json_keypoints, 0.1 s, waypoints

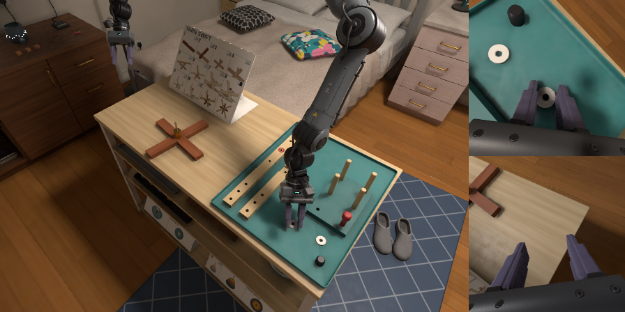R 387 -362 186, 49 37 -79, 60 -80 0, 56. L 479 585 23, 44 34 -83, 61 -79 0, 28. Base. Camera 948 739 825, -52 -44 -74, -64 76 0
{"right": {"points": [327.8, -406.9, 280.3, 363.5, -332.0, 185.6, 409.6, -393.0, 185.6]}, "left": {"points": [426.1, 544.1, 123.1, 493.6, 565.9, 23.5, 464.2, 603.7, 23.3]}, "base": [0.0, 0.0, 0.000]}

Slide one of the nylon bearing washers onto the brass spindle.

{"right": {"points": [328.2, -407.5, 280.5, 363.3, -332.4, 185.6, 409.9, -393.0, 185.7]}, "left": {"points": [425.7, 537.4, 141.6, 484.3, 570.8, 41.8, 471.8, 586.9, 42.0]}, "base": [0.2, -0.4, 0.000]}
